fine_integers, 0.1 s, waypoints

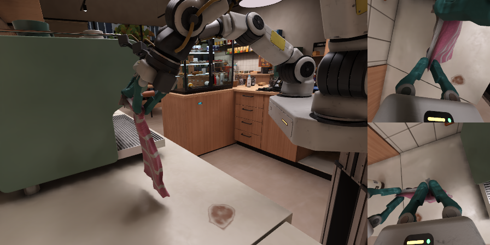R 574 263 310, 47 56 -69, 73 -68 -6, 2. L 511 329 285, 53 0 -85, -60 -71 -38, 3. Camera 334 705 364, 22 -94 -28, -98 -21 -5
57409,26317,30959,-23941,-9995,-9892,204,51094,32919,28540,-26144,10891,-7583,303

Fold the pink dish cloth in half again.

56368,25084,27214,-24081,-10178,-9661,0,50015,31797,24562,-26248,10932,-7528,516
